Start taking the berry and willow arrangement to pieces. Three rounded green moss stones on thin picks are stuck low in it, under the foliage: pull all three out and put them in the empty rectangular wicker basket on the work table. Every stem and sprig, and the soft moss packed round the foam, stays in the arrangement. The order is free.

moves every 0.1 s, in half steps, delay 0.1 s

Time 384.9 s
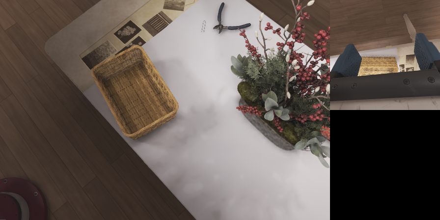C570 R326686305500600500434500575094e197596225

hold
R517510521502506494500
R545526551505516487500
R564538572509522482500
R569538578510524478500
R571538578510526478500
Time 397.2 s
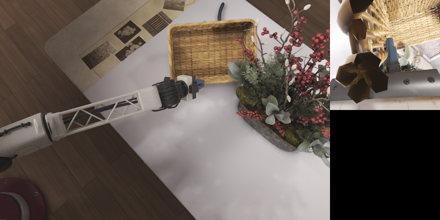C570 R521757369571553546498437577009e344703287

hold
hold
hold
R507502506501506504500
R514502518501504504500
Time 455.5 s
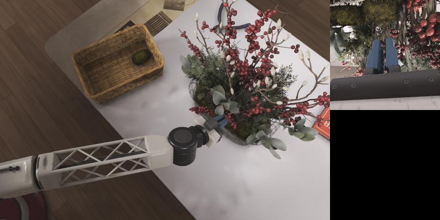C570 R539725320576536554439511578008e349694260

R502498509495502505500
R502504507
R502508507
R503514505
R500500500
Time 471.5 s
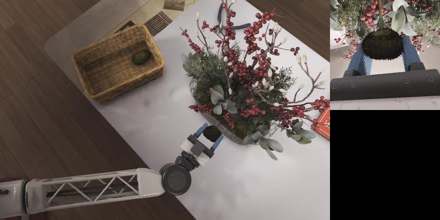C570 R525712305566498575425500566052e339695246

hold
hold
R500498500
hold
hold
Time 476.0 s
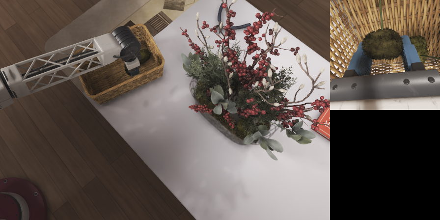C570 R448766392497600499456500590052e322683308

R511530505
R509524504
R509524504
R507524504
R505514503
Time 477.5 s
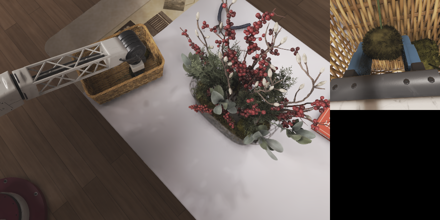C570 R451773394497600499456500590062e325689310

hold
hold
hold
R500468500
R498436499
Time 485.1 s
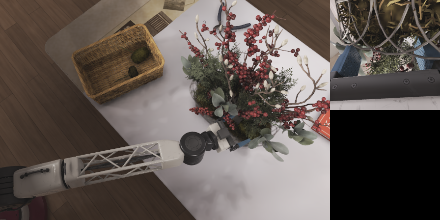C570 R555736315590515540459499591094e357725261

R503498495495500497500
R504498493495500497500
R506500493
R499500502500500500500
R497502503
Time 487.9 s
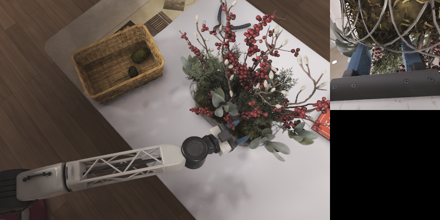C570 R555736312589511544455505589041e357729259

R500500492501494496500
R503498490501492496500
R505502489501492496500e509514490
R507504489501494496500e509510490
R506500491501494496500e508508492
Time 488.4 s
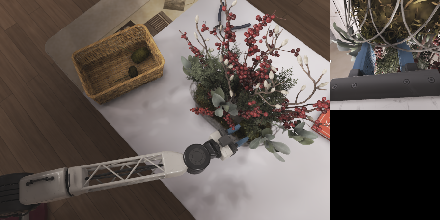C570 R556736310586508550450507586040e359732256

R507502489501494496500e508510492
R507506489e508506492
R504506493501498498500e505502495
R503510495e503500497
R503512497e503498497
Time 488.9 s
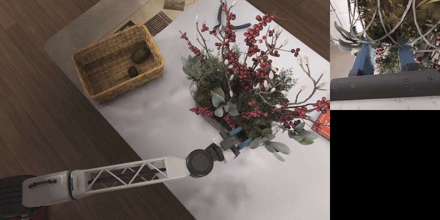C570 R557736308585505552447507585041e361733255

R501514496e502500499
hold
hold
R501510496498500499540
R501508496498500499540e502494499
R501508496498500499540e502492499
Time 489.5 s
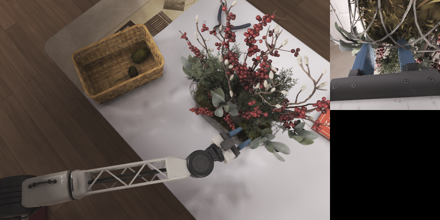C570 R557737308585505552447506585041e361731255

R501508498498500499540
R500510500498500499540
R502512499498500499531
R502512499
hold
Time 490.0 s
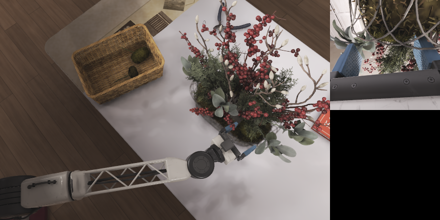C570 R557736307585505553447507584093e361730254

hold
R499504504498502499497
R501500504499502502500
R502498509499506504500
R502496509498510506500
R503498513500512508500
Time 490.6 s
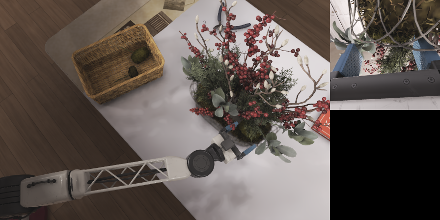C570 R558736309587508549450505587090e360727256

R505502514501512511500
R504504517501514511500
R502502515501514511500
R502500509500510506500
hold
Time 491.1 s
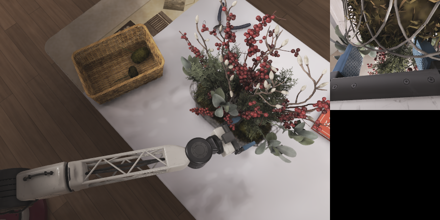C570 R559737312590515540459500591090e360721260

R500500500
hold
hold
hold
hold
R501500496
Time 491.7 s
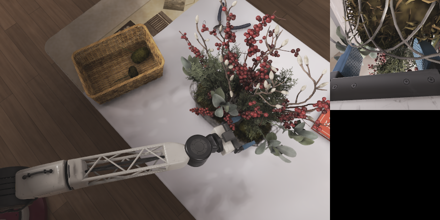C570 R559737312591515540460500592090e360720260

hold
hold
hold
R502500501
R506500502
R507502504
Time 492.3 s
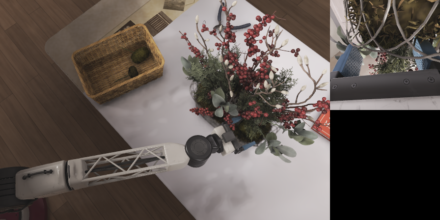C570 R559736312591515540460500592090e361722260

R509502504
R509500504
R509500504
R509500504
R509500504
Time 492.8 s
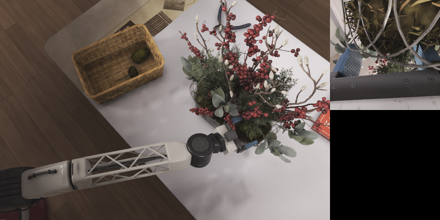C570 R561737313591515540460500592090e363730261

R509502504
R507502504e512578503
Re508562502
hold
hold
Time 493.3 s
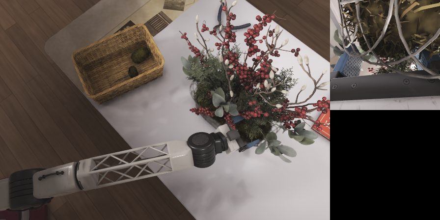C570 R563737313590515540460500592089e365745262

hold
hold
hold
R500498500500500500475
hold
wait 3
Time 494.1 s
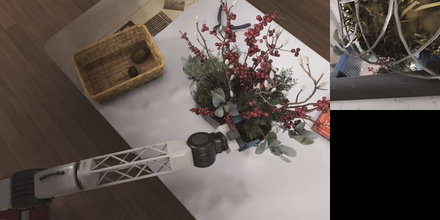C570 R563737314591515540460500592076e365745262

R500502500
hold
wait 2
R502496494506498493500e503544495
R499492489510494486500e505572489
R495492488510492484500e499546487
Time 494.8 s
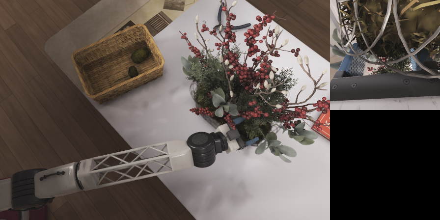C570 R563737313590512541459499591075e366751261

R492488490508494486500e493502488
R492490490507492487500e493490488
R492490490507492487500e493482488
R492484490506492483500e493480488
R490484489506494483500e495494488
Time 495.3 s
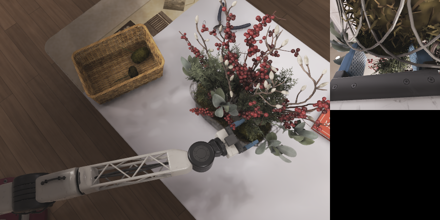C570 R561734310588496548452499588075e364748258

R489484487508494484500e495502488
R488486484508494484500e493504488
R485486486508494484500e493504488
R487490488e492506492
Re490506497
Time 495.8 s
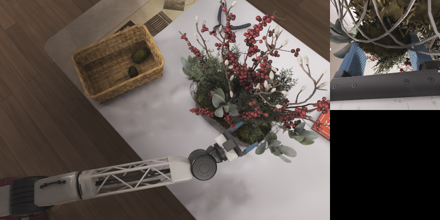C570 R560731308583482553447500585075e364747255

Re490506499
Re490506499
Re490356499
hold
R491498496500502500500
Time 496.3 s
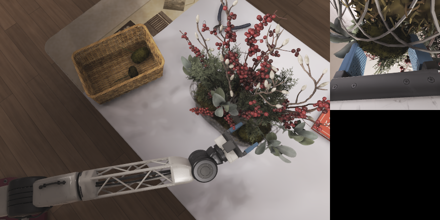C570 R559730308583482552447501585075e364737255

hold
hold
hold
hold
hold
R492494492507496489500e502488494
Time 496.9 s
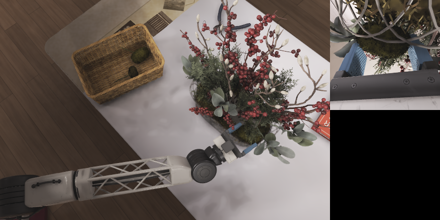C570 R559731307584482552447501585075e363730255

R486490484511492480500e503484488
R483486477514492477500e504486485
R483486477514492477500e504492486
R483486477511494480500e503492488
R483484479510496484500
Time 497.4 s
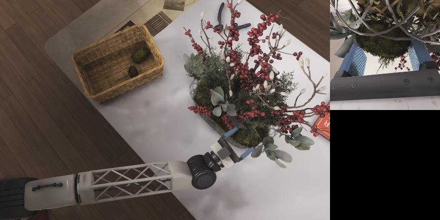C570 R554728302575461554442503582074e364727252

R484484481509498490500
R484484481506500493500
R486484482505500495500
R486484482
R486486482
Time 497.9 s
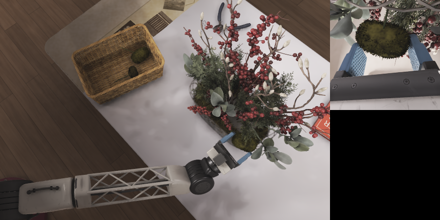C570 R551724298572455552442502582074e362719250

R488486484
R492494492
R497498497
hold
hold
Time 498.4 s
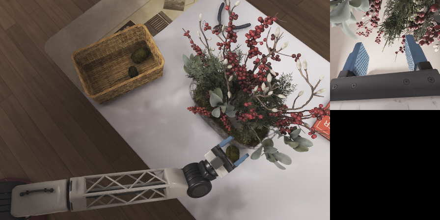C570 R549722295573455552442502582064e361714249

hold
hold
hold
hold
hold
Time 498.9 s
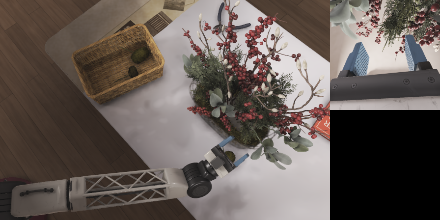C570 R549722295573455552442502582064e361714249

hold
hold
R496516499491498512516
R493532496479496524500
R489536493476496529500
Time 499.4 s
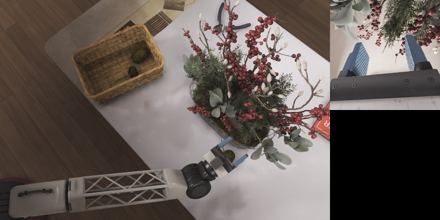C570 R548725295575464556441502581070e359709248

R489540495476496529500
R488538497476496529500
R489540495474496530500
R487542495474496530500
R487540493474496528500
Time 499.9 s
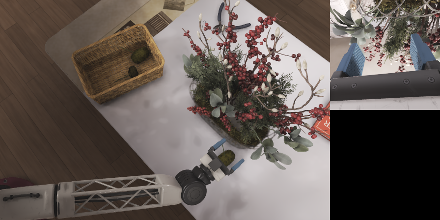C570 R545736294578498563438504578080e356698245

R487538493476496529500
R487538493475496531500
R486536492475496531500
R486540492474496528500
R486542490474496528500
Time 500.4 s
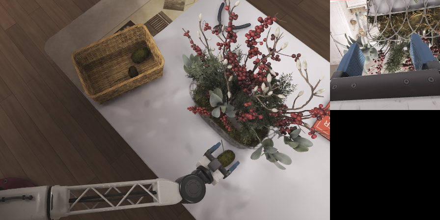C570 R541747292571535562433504574080e354694244

R486540490474496528500
R486540490475496531500
R484538492475496531500
R484540492474496530500
R484538492474496528500
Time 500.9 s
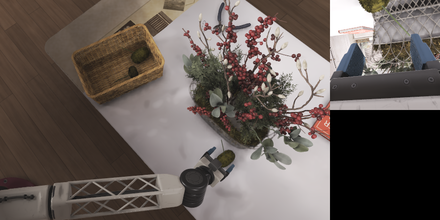C570 R537758289555565553430502571080e356698245

R484538490476496529500
R486536490476498527500
R491522494485498517500
R496506499494498507500
hold
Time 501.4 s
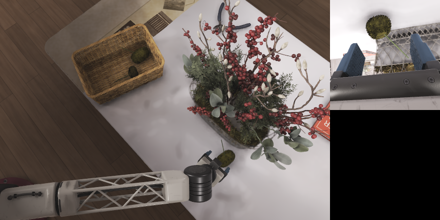C570 R535763288543579544428500570080e359706246

R499502502
hold
hold
hold
R499500502
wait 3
R515514506503506497500
R530528512508512492500
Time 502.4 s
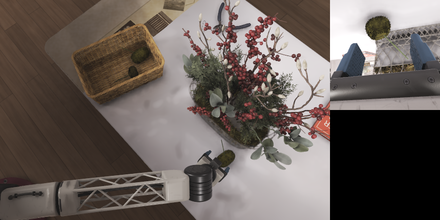C570 R536764288544578544429500571080e359708247

R533536515509514490500
R531530514509512490500
R527528515506508493500
R522524512503506497500
R518520511
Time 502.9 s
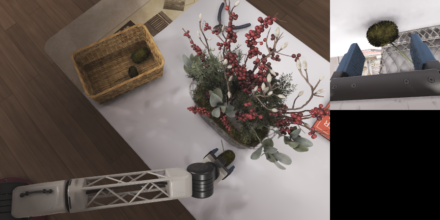C570 R543772292553572544436500577080e363719249

R516520510
R515522512
R515518512
R509512506
R503506503
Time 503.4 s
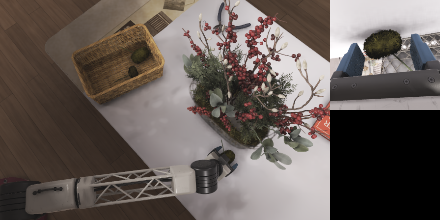C570 R547777295553572544437500577080e366734251

hold
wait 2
R500500500500500500460
R500500500500500500460
R500500500500500500460
hold
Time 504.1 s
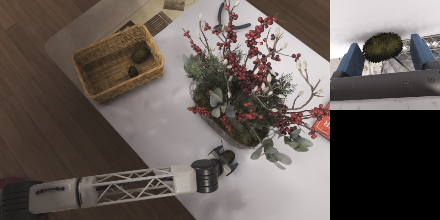C570 R547777295554572544437500577078e366734251

R500500500500500500460
R500500500500500500468
hold
hold
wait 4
R488482489498500501500
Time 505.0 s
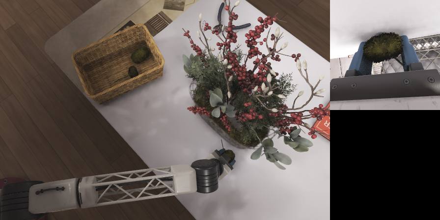C570 R547777295553572544437500577049e366734251

R475466477497500505500
R465450474494500507500
R459454481494498509500
R449444491494498509500
R436438500491498510500
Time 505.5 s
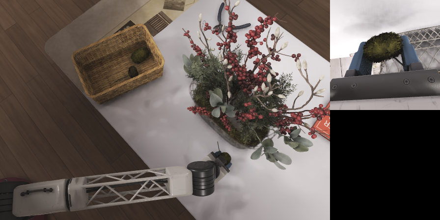C570 R538766290549577541436500577049e359708249

R425434511491498510500
R417430516491498510500
R414430519491496510500
R413432525491496510500
R414442538491496510500
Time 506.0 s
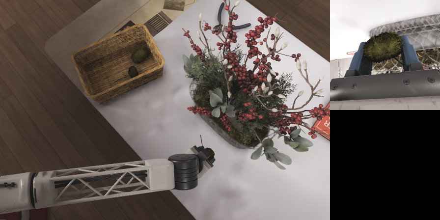C570 R519750294543582537434500576049e344676251

R417450551494498509500
R419464564494498509500
R420472576492498508500
R421476583491498510500
R421476583494498509500
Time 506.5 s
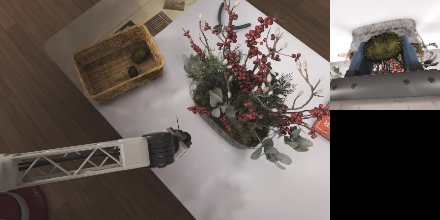C570 R497739309536588532433501574049e330658259

R421480581494498509500
R421478583492496508500
R423480583492496508500
R425480584494498509500
R426484586494498507500
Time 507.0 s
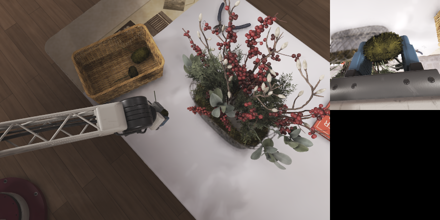C570 R477733331529592527431500573049e318648269

R427490589495498505500
R431494592497498505500
R432496594497498505500
R432498594497498505500
R432494594497498503500
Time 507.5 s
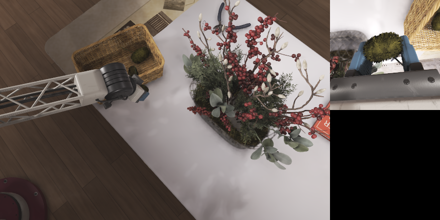C570 R459731355524594524430500572049e309644280

R433496592497498503500
R433498592497498503500
R433496592495498505500
R432496594
R435500593497498503500
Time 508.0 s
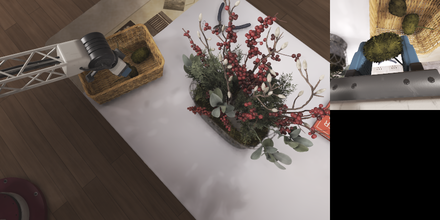C570 R439730382521596520429500571049e301642291

R439506585497498503500
R451524568497498503500
R464546551
R480570530
R487582519
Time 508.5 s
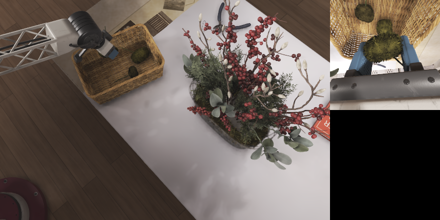C570 R428737398518597519428500570049e298645300

R496586509
R498582506
R500576500
R498572499
R500570500
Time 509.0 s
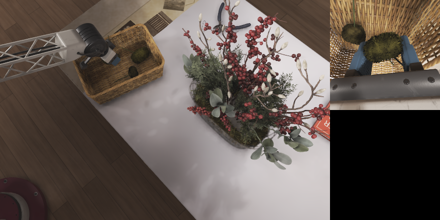C570 R427760400518596519428500570049e302652304

R500568500
R500544500
hold
hold
hold
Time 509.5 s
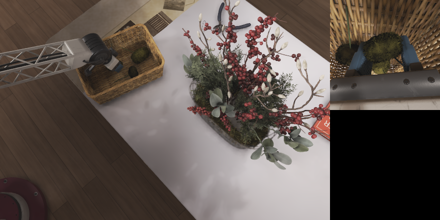C570 R427769400518596519428500570049e304655305

hold
R500502500
R500506500
R500508500
R500510500
R500510500
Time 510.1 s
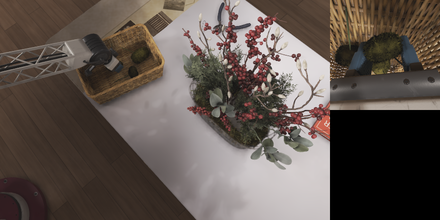C570 R427771400518596519428500570049e305656306

R501510498
R500510500
R500510500
R500510500
R500510500
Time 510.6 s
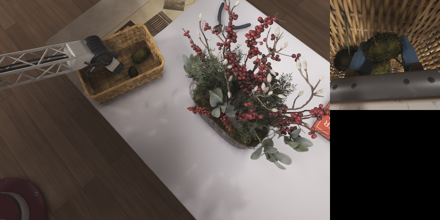C570 R427773400519596519428500570049e305657306

R500500500
hold
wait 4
R500500500500500500519
hold
hold
